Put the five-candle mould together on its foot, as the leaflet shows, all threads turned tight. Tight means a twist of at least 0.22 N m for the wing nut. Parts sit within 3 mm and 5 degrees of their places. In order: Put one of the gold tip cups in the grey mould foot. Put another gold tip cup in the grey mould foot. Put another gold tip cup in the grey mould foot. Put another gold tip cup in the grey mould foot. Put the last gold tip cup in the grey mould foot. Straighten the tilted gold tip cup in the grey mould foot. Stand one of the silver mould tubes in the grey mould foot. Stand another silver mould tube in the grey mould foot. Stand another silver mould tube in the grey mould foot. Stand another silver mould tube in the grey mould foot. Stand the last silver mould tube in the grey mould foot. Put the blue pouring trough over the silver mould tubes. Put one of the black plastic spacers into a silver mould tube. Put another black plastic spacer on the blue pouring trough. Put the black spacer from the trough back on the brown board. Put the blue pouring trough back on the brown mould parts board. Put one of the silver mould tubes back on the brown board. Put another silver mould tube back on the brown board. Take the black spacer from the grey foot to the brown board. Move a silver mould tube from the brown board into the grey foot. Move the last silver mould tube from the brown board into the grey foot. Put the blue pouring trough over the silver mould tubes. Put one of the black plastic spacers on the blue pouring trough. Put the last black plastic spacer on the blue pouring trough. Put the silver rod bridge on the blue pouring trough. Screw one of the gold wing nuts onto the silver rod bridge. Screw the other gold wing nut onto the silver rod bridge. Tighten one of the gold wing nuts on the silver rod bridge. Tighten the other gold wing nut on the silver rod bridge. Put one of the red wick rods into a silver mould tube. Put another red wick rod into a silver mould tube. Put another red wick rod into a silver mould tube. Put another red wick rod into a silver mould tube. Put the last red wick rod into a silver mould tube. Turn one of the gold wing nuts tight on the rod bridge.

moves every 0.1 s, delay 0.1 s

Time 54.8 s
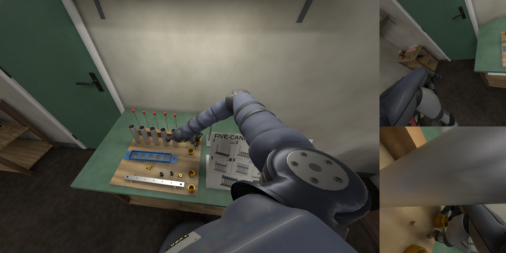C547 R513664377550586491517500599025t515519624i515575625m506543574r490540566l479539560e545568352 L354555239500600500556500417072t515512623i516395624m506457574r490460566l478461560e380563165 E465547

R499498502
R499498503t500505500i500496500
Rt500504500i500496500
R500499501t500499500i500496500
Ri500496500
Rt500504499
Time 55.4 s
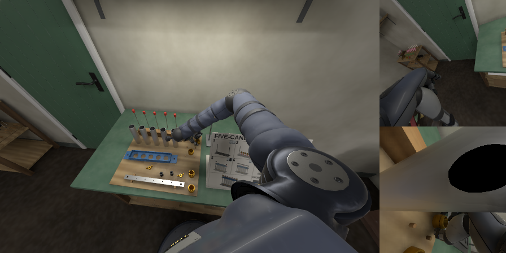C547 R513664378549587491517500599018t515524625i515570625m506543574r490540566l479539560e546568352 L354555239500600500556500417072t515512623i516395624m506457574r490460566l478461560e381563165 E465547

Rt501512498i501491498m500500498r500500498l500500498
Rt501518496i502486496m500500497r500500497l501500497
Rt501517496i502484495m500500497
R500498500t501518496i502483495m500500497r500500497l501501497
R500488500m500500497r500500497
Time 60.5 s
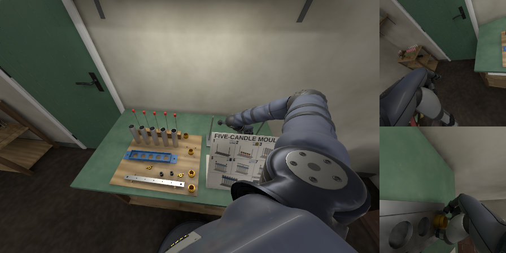C547 R591661380537586465569500573016t515525624i515568625m506545563r490542556l478541551e593560337 L354555239500600500556500417072t515512623i516395624m506457574r490460566l478461560e381563165 E465547

hold
Rt501513497i502488497r500501500
Rt500505499i500496499
Rt500499500i500501500r500499500
Rt500498500i500502500r500499500
Rt500497500i500503500
Rt500496500i500504500
Rt500495500i500505500m500499505r500499504l500500503
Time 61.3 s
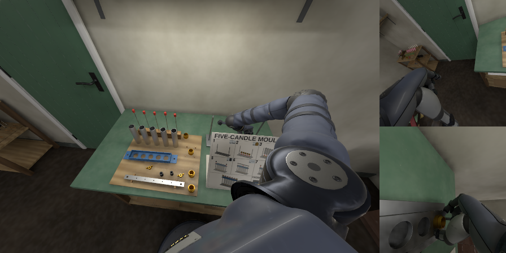C547 R591661380537586465569500573020t514523624i515570625m506545563r490541556l478541551e593560337 L354555239500600500556500417072t515512623i516395624m506457574r490460566l478461560e381563165 E465547

Ri500503500m500499506r500499503l500499503
Rt501498500m500500506r500499507l501498506
Rm500500506
R500498500m500500505l500500503
R500488500500499500500m500499504r500500502l500500502
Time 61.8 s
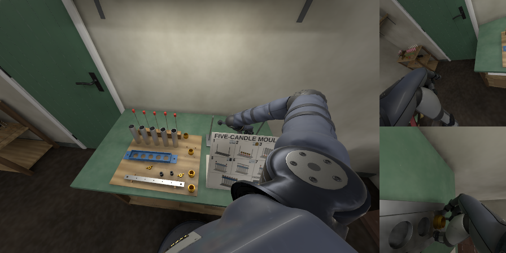C547 R591661380537586465569500573026t515519624i515575625m506544570r490540563l479539557e593560337 L354555239500600500556500417072t515512623i516395624m506457574r490460566l478461560e381563165 E465547

R499475500500498501500m500500502r500500502l500500502
R495460499500493504500r500500502
R490452498499488506500
R483449498499485508500
R476451498498484508500
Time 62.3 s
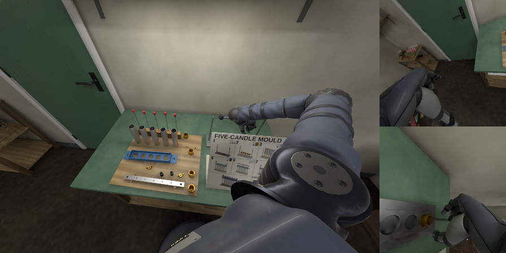C547 R588646380535588469561504579026t515518624i515575625m506544574r490540566l478539559e603555328 L354555239500600500556500417072t515512623i516395624m506457574r490460566l478461560e381563165 E465547

R469455497498484508500
R464459496498483509500
R460463494498483509500
R458466492498484508500
R455471490498484508500
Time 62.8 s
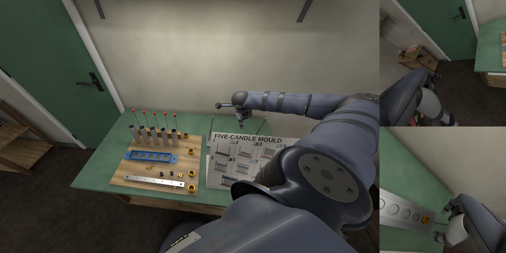C547 R571623379529593477533513594026t515518624i515575625m506544574r490540566l478539559e611553318 L354555239500600500556500417072t515512623i516395624m506457574r490460566l478461560e381563165 E465547

R453475489498484509500
R451479487498484509500
R451483485498484509500
R450487483499484509500
R450490481499484509500
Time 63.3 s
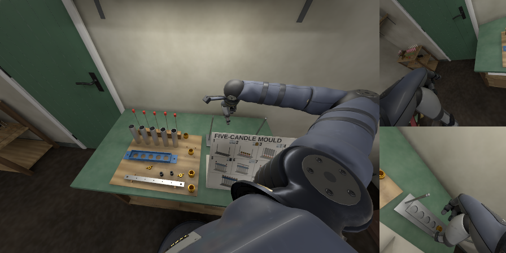C547 R546610373521596482501519598026t515518624i515575625m506544574r490540566l478539559e608551322 L354555239500600500556500417072t515512623i516395624m506457574r490460566l478461560e381563165 E465547

R451495478498483509500
R452499476498483509500e487494514 Le500500499
R453504474498484509500
R455507472499484509500
R459513468498484509500
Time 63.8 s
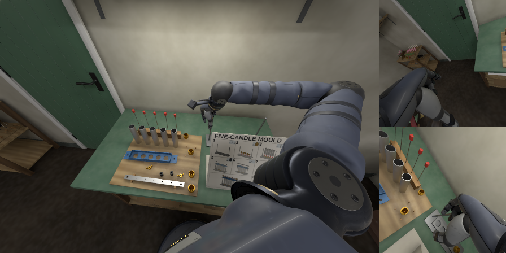C547 R519608361511598485468518593026t515518624i515575625m506544574r490540566l478539559e601549330 L354555239500600500556500417072t515512623i516395624m506457574r490460566l478461560e381563165 E465547

R462517466498484510500
R467522464498484509500
R473526462498484509500
R479530461498484509500
R485534460498484510500
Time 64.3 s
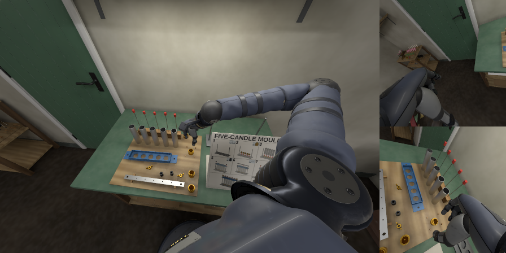C547 R499618343500599483440514579026t515518624i515575625m506544574r490540566l478539559e594552336 L354555239500600500556500417072t515512623i516395624m506457574r490460566l478461560e381563165 E465547

R492537460499484510500e497512501
R499538461499484509500e501514498
R504539463499484509500e504517495
R510541464498486508500
R515542466499491505500
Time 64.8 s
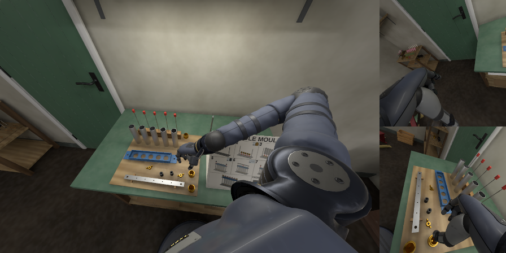C547 R495637322490597479418503557026t515518624i515575625m506544574r490540566l478539559e593559337 L354555239500600500556500417072t515512623i516395624m506457574r490460566l478461560e381563165 E465547

R517541469
R515536476
R512530483
R507527492
R503524497
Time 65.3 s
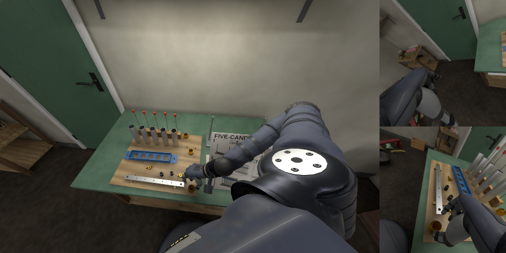C547 R502657307487597478413500550026t515518624i515575625m506544574r490540566l478539559e593571334 L354555239500600500556500417072t515512623i516395624m506457574r490460566l478461560e381563165 E465547

R501515500
hold
hold
hold
hold
R500500501t500505500i500496500
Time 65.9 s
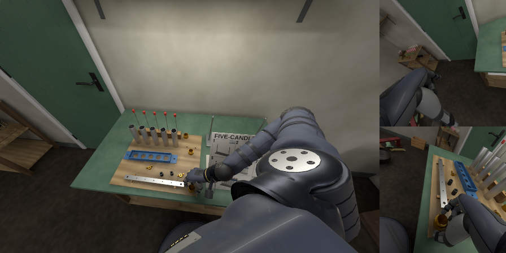C547 R502664306487597478413500550026t515518624i515575625m506544574r490540566l478539559e592574334 L354555239500600500556500417072t515512623i516395624m506457574r490460566l478461560e381563165 E465547

hold
R500500501t500505500i500495500
Rt500504500i500495500
Rt500504500
Rt500499500i500495500
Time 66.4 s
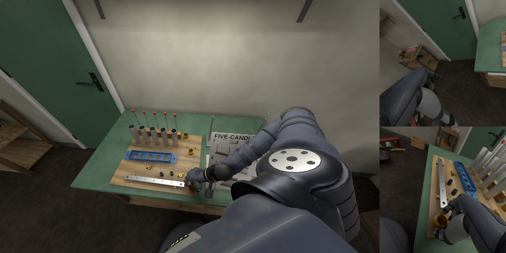C547 R502664307487597478413500550018t515524625i515570625m506544574r490540566l478539559e592574334 L354555239500600500556500417072t515512623i516395624m506457574r490460566l478461560e381563165 E465547

Rt500505499i501495499
Rt501512497i502489497m500500497r500500497l501500498
Rt501519495i502484495
R500498500m500500497r500500497l501500497
R500487500500498500500t501518495m500500497r500500497e502490502
R500474501500496500500i502484496m500500497l501500498e506480502
R501460503500493500500m500500497r500500497l500500498
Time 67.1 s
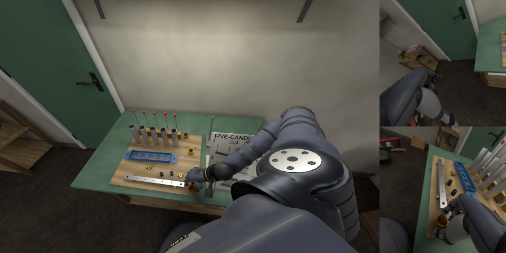C547 R502662307487597478413500549015t515525624i515568625m506544570r490540562l479539556e592573334 L354555239500600500556500417072t515512623i516395624m506457574r490460566l478461560e381563165 E465547

R502452505500490500500m500500497r500500497l500500498
R503451507500489500500
R503455509500489500500i503483495m500500497r500501497l500501498
R504458511499490500500
R505460512499491500500
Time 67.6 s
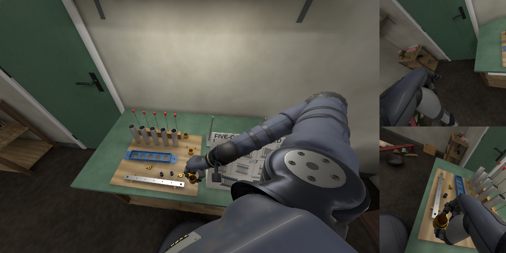C547 R504639310491597476406500534015t515526624i515568625m507544566r490540559l479540554e602557329 L354555239500600500556500417072t515512623i516395624m506457574r490460566l478461560e381563165 E465547

R505461513500491500500m500501498r500501499l500501498
R507459516500489500500
R509455520499488499500
R510454524499488500500r499501499
R512455527499487500500
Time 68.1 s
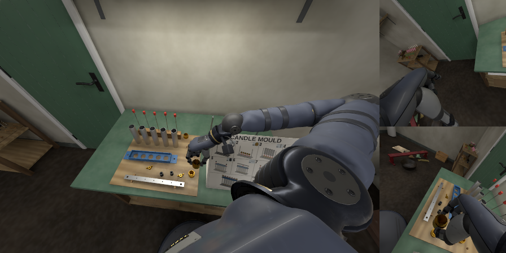C547 R507617318496597475401500516016t515526624i516568625m506545563r490541557l478541551e611553319 L354555239500600500556500417072t515512623i516395624m506457574r490460566l478461560e381563165 E465547

R515457530500487500500
R517460533500487499500
R521465536499487499500
R525471539499488499500t503516496r500501500
R529481541499488499500
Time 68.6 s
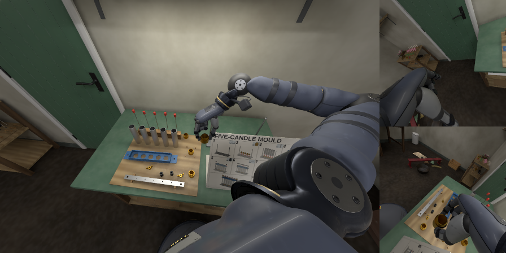C547 R516594334502597475400500493016t515526624i516568625m506545563r490542556l478541551e611552318 L354555239500600500556500417072t515512623i516395624m506457574r490460566l478461560e381563165 E465547

R533490541500487499500
R537500539500487499500
R539509537500488499500
R539517534500488498500
R539523531500488498500
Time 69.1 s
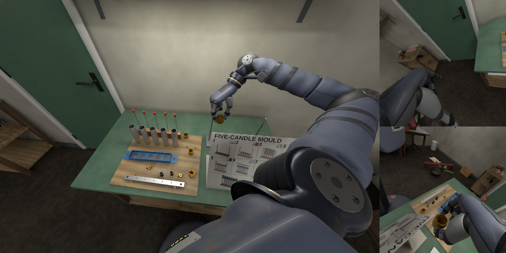C547 R534590355506597475404499470016t517525624i516568625m506545563r490543556l478541551e608551322 L354555239500600500556500417072t515512623i516395624m506457574r490460566l478461560e381563165 E465547

R538529528500487498500
R538533526500487498500
R536536523500487498500e488497514 Le499500500
R535539520500488499500
R533540518500488499500t500517496
